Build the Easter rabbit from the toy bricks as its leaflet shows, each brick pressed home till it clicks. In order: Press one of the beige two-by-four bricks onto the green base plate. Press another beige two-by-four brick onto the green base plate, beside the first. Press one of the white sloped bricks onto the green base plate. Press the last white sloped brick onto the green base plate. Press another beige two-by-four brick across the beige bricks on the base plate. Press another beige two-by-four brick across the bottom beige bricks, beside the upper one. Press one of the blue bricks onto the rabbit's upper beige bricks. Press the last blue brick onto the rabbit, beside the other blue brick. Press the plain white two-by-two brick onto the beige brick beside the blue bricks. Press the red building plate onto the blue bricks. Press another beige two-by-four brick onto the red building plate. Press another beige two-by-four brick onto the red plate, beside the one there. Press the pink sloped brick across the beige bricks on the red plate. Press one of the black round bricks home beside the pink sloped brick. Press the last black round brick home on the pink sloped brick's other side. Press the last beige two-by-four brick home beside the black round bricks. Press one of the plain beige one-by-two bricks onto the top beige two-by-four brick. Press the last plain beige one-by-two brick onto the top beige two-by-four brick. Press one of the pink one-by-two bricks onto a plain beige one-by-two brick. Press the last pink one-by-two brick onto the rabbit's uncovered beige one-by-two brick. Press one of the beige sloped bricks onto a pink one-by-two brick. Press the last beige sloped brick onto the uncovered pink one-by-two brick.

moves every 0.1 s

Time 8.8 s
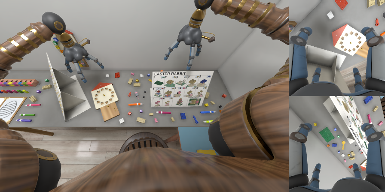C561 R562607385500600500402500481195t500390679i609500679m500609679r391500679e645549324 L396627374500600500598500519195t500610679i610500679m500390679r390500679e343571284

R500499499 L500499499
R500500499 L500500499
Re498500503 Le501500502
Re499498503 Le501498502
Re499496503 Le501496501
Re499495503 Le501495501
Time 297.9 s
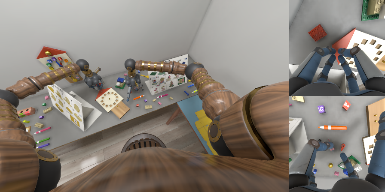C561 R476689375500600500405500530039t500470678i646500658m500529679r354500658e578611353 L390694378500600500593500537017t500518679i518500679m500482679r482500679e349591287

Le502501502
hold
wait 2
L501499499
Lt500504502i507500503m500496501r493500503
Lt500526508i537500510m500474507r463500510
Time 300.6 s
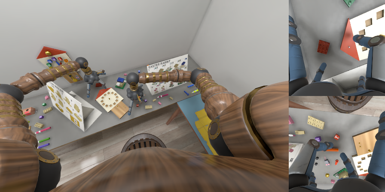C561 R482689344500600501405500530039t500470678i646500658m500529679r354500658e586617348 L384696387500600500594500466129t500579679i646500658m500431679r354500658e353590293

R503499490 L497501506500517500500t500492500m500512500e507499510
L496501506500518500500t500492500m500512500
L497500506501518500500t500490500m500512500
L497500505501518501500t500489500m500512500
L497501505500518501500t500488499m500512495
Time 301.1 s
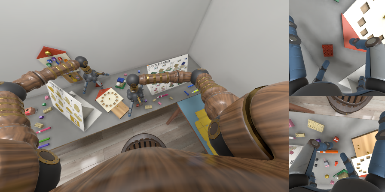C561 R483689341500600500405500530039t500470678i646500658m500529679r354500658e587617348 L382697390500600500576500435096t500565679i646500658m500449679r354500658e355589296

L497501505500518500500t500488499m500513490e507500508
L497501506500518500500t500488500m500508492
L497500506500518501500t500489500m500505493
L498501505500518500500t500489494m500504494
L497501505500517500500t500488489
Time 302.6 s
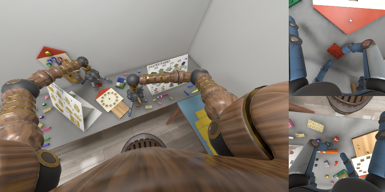C561 R483689341500600500405500530039t500470678i646500658m500529679r354500658e587617348 L377705399500600500513500401051t500535666i644500659m500465665r354500658e362594303

Lt500500499
Lr499500499
hold
hold
L499504501
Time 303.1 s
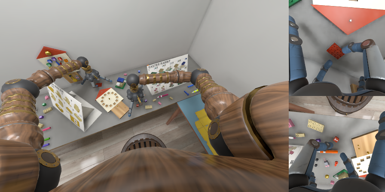C561 R483689341500600500405500530039t500470678i646500658m500529679r354500658e587617348 L377705399500600500513500401051t500535665i644500659m500465665r354500657e362594303

L498510503
L500514503500499500500
L501514501
L501512499e510507506
L501509499
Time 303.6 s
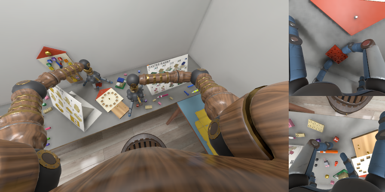C561 R483689341500600500405500530039t500470678i646500658m500529679r354500658e587617347 L376713400500600500514500401051t500535665i644500659m500465665r354500657e366598305

hold
L501500499
L501499499t500498498i502500498m500503498
Lt500492498m500509498
Lt500496500m500501500
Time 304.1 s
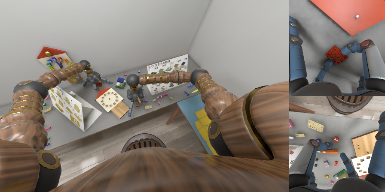C561 R483689341500600500405500530039t500470678i646500658m500529679r354500658e587617347 L376714400500600500514500401042t500531663i644500660m500469664r354500657e367599305

Lt500499499i501500499m500503498r503500503
Lt500499497i498500502m500504496r507500506
L501500499i496500503r507500506
L501501499i496500503m500503498r507500505
Li496500503r507500505
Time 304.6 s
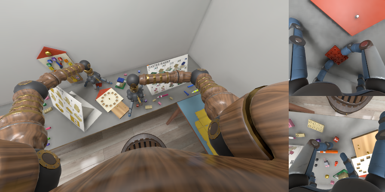C561 R483689341500600500405500530039t500470678i646500658m500529679r354500658e587617348 L376715400500600500514500401041t500531661i636500666m500470661r362500664e367599305

Lt500498499i498500501m500504498r508500506
Lt500497499i497500502r508500505
Li496500503m500505498r508500505
Li496500503r508500505
Lt500496498i495500503m500506497r508500505
Lt500495498m500507497
Lr508500505
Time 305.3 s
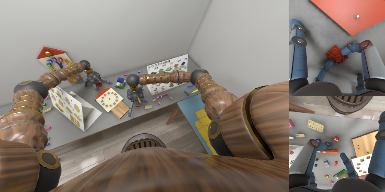C561 R483689342500600500405500530039t500470678i646500658m500529679r354500658e587617348 L376714400500600500514500401041t500531662i634500667m500470662r365500666e366599305

Li496500503r508500505
L500500499
L500498499
L501492499
L502484499i497500502m500508496r508500505
L505476499500501501500r508500505
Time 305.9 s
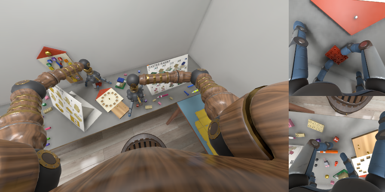C561 R483689341500600500405500530039t500470678i646500658m500529679r354500658e587617347 L376711400500600500514500401041t500531662i628500672m500470662r373500671e365597304

L511470499500503500500r509500505e496484504
L522467501500508500500t500495497r509500504e499481507
L532466502499513500500r507500503e504482510
L539467503499516500500e509485515
L543468504499517500500e512484517
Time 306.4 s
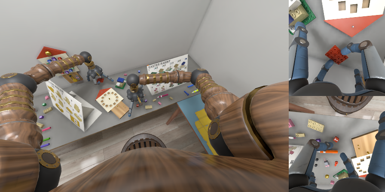C561 R483689342500600500405500530039t500470678i646500658m500529679r354500658e587617348 L389694401500600500495500400041t500531663i627500673m500470662r384500676e363586307

L546472504499517499500e515487518
L548477504499516499500e518493518
L550485504499511500500e522496519
L550493504e526501521
L546500504500501500500e526504519
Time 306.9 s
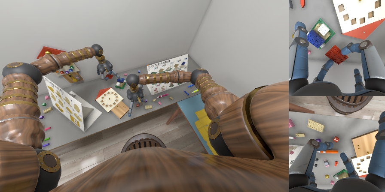C561 R483689341500600500405500530039t500470678i646500658m500529679r354500658e586617348 L416683405500600499472498404041t500531663i627500673m500470662r384500677e372581316

L542506504e526507517
L536508503e524510514
L531509502e522510512
L524511501e520509511
L518513500
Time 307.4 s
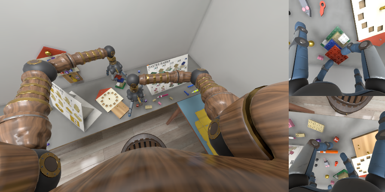C561 R483689341500600500405500530039t500470678i646500658m500529679r354500658e586617347 L434688407500600498472498404041t500531663i627500673m500470662r384500677e383584323

L509513500
L503512499
hold
L500501498
L500499499
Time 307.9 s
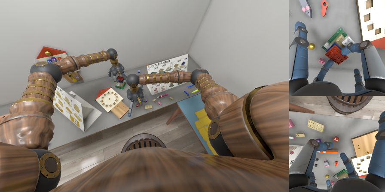C561 R483689341500600500405500530039t500470678i646500658m500529679r354500658e586617347 L437694407500600499472499404041t500531663i627500673m500470662r384500677e385587324

hold
hold
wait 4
L500502499
L500505500501500499500
L500505500
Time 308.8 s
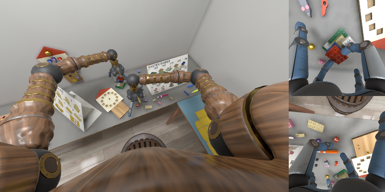C561 R482689341500600500405500530039t500470678i646500658m500529679r354500658e586617347 L437695407501600499472500404041t500531663i627500673m500470662r384500677e385589323

L500503499
L501502499
L501502499
L500502499
L500502499
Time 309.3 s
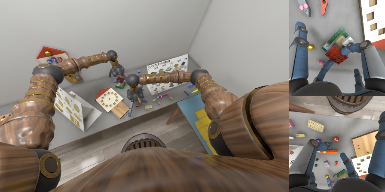C561 R483689341500600500405500530039t500470678i646500658m500529679r354500658e586617347 L437697407501600499472500404041t500531662i627500673m500470662r384500677e386590323

L501502499
hold
L500502498
L500503498
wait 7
Lt500491496i505500497m500515491r496500498
L501504498t500485491m500524484r495500498
Lt500482489m500527480r498500499
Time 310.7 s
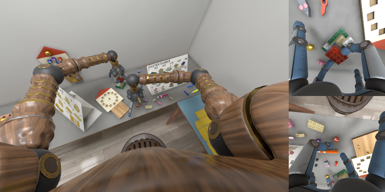C561 R482689342500600500405500530039t500470678i646500658m500529679r354500658e586617348 L437697408501600500472500404041t500531662i630500671m500470662r381500675e386590324

Li500500499r501500501
L500505498i499500501r503500501
Li497500502r503500501
L500506498i494500503
Li497500502r501500501
L501508498i497500501
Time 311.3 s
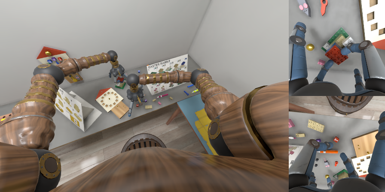C561 R482689342500600500405500530039t500470678i646500658m500529679r354500658e586617348 L437697408501600500472500404041t500530662i625500673m500470662r384500677e386590324

L501510498i497500502
L500512498t500482488i497500501m500527482
L500514498i497500502
L500515498
L500516498i497500501
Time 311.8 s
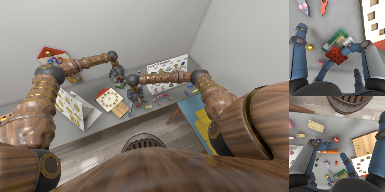C561 R482689342500600500405500530039t500470678i646500658m500529679r354500658e586617349 L436698409501600500472500404041t500531661i622500675m500470661r384500677e386591325

Lt500482490i500500499
Li500500499
Li497500501m500527484
Li495500502
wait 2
L501516498
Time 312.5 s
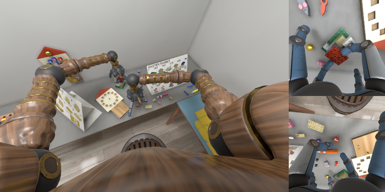C561 R482689342500600500405500530039t500470678i646500658m500529679r354500658e586617349 L436698409501600500472500404042t500531660i616500677m500470660r384500677e386592325

L501517498e508507502
L500517497
L500516498
L500515498
L500516498
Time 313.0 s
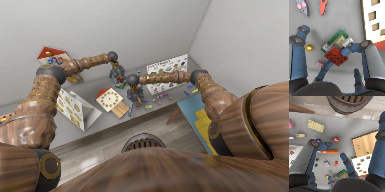C561 R482689342500600500405500530039t500470678i646500658m500529679r354500658e586618349 L436700409501600499472500404041t500530659i616500677m500470659r384500677e387592325

hold
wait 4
L501507498t500485495i499500501m500522489r501500500
L501500498t500490498m500515494
L501500498t500497498i499500500m500506497r499500500
Lt500501499i500500499m500501499r499500500
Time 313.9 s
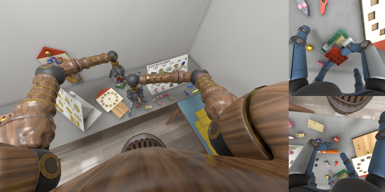C561 R482689342500600500405500530039t500470678i646500658m500529679r354500658e586617347 L437699408501600499472499404041t500530661i615500677m500470661r385500677e387591324

Lt500501500i501500499m500500499
Lm500499501
hold
L500500498
L500497498m500500501
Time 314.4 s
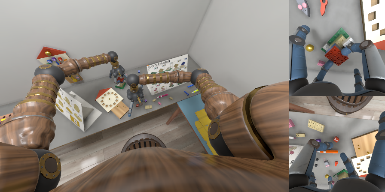C561 R483689341500600500405500530039t500470678i646500658m500529679r354500658e586617347 L437699408501600499472500404043t500531660i616500676m500469661r384500677e386591323

L500493499
L500489499t500501501
L500489499t500500502i530500481m500501501r470500480
L501493500t500494502m500507501
L501496501t500490501m500511500
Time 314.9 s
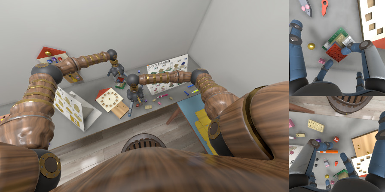C561 R483689341500600500405500530039t500470678i646500658m500529679r354500658e586617347 L437695408501600500472500404040t500530662i638500664m500470663r362500664e385589323

L501498501t500488500m500512500
L501500501500499501500t500489500m500511500
Lt500499499i500500501m500503498r500500501
Lt500499500i501500500m500502499r499500500
L500499499t500499500m500501499
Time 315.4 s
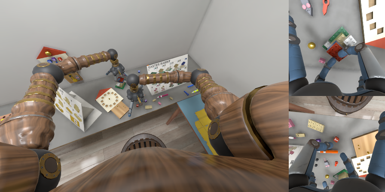C561 R483689341500600500405500530039t500470678i646500658m500529679r354500658e586617347 L437695408500600499473499404017t500519662i646500658m500482662r354500657e386589324

Lt500496499i498500501m500505499r503500502
Lt500497500i501500499m500503501r501500500
Lt500499500i501500500m500501500
Lt500498499i498500502m500503498r497500498
Lt500501500i499500500m500500501r494500495
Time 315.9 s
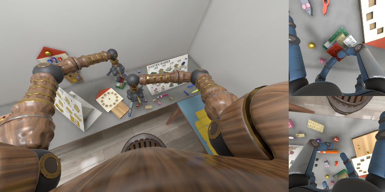C561 R483689341500600500405500530039t500470678i646500658m500529679r354500658e586617347 L437695408500600499473499404010t500515662i646500658m500486662r359500662e386589324

Lt500499499i499500501m500502499r496500496
Lt500497498i499500501m500504497r502500501
Lt500496497i495500504m500507495r508500506
Li492500506m500505497r508500506
Lt500503503i505500495m500496504r495500496
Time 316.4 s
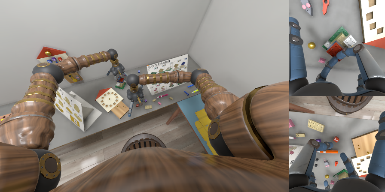C561 R483689341500600500405500530039t500470678i646500658m500529679r354500658e586617347 L437695408500600499473499404000t500512659i637500665m500492658r362500664e386589324

Lt500502502i507500494m500497503r494500495
Lt500501503i509500493m500495504r493500494
Lt500500501i503500497m500500501r497500498
Lt500498499i497500502m500504498r503500503
Lt500499501i502500498m500499501r499500499
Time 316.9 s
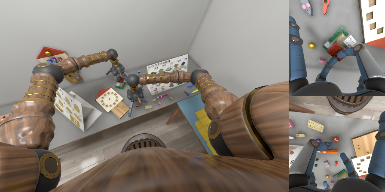C561 R483689341500600500405500530039t500470678i646500658m500529679r354500658e586617347 L437695408500600499473499404005t500514662i641500662m500489662r355500658e386589324

Lt500500501i503500497r499500499
Li506500494
hold
L500501498i503500497e503501501
L500503497e503501501
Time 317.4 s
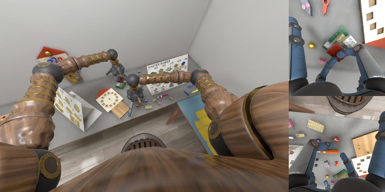C561 R483689341500600500405500530039t500470678i646500658m500529679r354500658e586617347 L437695408500600499473500404007t500513663i640500663m500487663r354500658e386589324

L500503498i506500495e504503501
L500504499e505505501
L501506499i505500496e506507501
L500509499i503500497e506508500
L500513499e508508502
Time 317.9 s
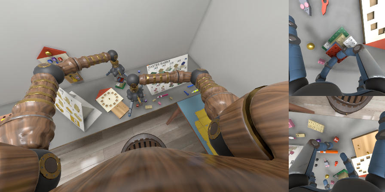C561 R482689342500600500405500530039t500470678i646500658m500529679r354500658e586617348 L437697409500600500473500404005t500513661i645500659m500489661r354500658e386590324

L501515499m500497503
L501517499i499500500m500497503r501500501
L501516498i498500502r502500502
L500515497t500504505i497500503r503500503
hold
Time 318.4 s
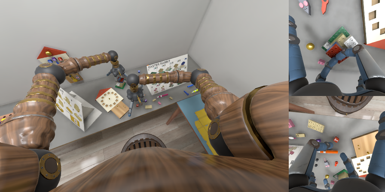C561 R482689342500600500405500530039t500470678i646500658m500529679r354500658e586617349 L437698410500600500473500404000t500510657i644500659m500491657r356500659e387590325

hold
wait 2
L500516497
L500518497
L500519497
L500521497
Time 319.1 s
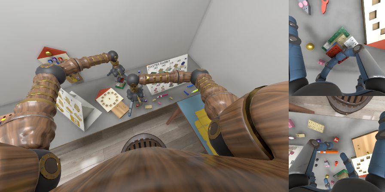C561 R482689343500600500405500530039t500470678i646500658m500529679r354500658e586617349 L436698410500600500473500404000t500510656i642500661m500492655r357500661e387591326

L500521497
L500521497
hold
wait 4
L500508498
L500496498
